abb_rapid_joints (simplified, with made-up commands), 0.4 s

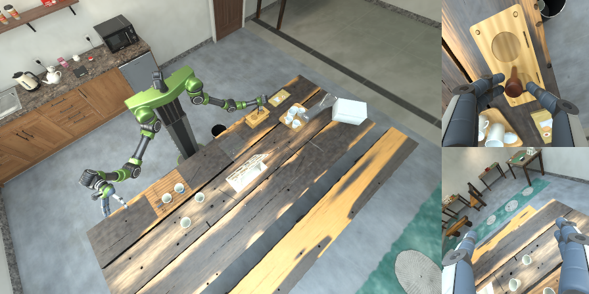R joints 58 72 87 78 -95 107, 578 -655 826, 84 -20 -51, -42 -83 -37, 126, tips 0 -75 146, 12 74 147, -12 74 147. L joints 65 45 47 -40 -90 -92, 284 827 200, -1 0 -100, -89 45 0, 35, tips 0 26 145, 12 -26 146, -12 -26 147. Torso joints 731. Base. Camera 1106 -255 1850, -39 25 -89, 63 77 -6
T_ROB_R: MoveAbsJ [58.2,71.5,87.0,78.3,-94.9,106.9], v10, fine, tool0;
T_ROB_R: g_MoveTo 126.1;
T_ROB_R: Set_thumb [0.0,-74.9,145.6];
T_ROB_R: Set_index [11.5,73.7,146.7];
T_ROB_R: Set_middle [-11.5,73.7,146.7];
T_ROB_L: MoveAbsJ [65.2,44.8,46.5,-40.2,-90.2,-92.4], v10, fine, tool0;
T_ROB_L: g_MoveTo 34.9;
T_ROB_L: Set_thumb [0.0,26.5,145.4];
T_ROB_L: Set_index [11.5,-25.5,146.4];
T_ROB_L: Set_middle [-11.5,-25.6,146.9];
Set_torso [730.7];
Set_base [0.0,0.0,0.0];

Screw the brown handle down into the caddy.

T_ROB_R: Set_thumb [0.0,-74.8,145.6];
T_ROB_R: Set_index [11.5,73.6,146.8];
T_ROB_R: Set_middle [-11.5,73.6,146.8];
T_ROB_L: MoveAbsJ [65.2,44.1,48.6,-40.1,-90.9,-92.9], v30, fine, tool0;
T_ROB_L: g_MoveTo 32.7;
T_ROB_L: Set_thumb [0.0,24.5,145.3];
T_ROB_L: Set_index [11.5,-23.4,146.4];
T_ROB_L: Set_middle [-11.5,-22.9,146.9];
Set_base [0.0,0.1,0.0];
